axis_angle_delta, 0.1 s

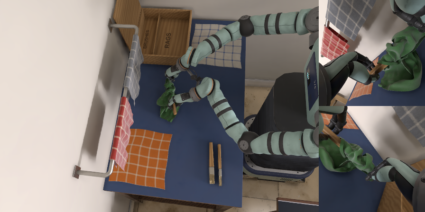R 652 -103 70, 0 0 -100, 98 17 0, 0, tips 10 48 102, 17 35 102, 0 48 108. L 631 39 78, 39 21 -90, -85 -31 -44, 15, tips 13 -27 103, 17 -55 105, 4 -55 105. Base. Camera 519 560 1364, 13 -37 -92, -99 -12 -9

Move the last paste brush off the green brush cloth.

right position: 0.0 0.0 0.0; rotation: -0.98 0.12 0.17 0.1; thumb: 0.6 2.2 -1.4; index: -0.2 -1.3 -0.8; middle: 0.4 -1.7 -1.0
left position: 0.1 0.1 0.2; rotation: 0.55 -0.45 0.70 1.4; gripper: 2.4; thumb: 0.0 0.6 0.1; index: 0.0 -0.3 0.1; middle: 0.0 -0.2 0.1
base: 0.0 0.0 0.0
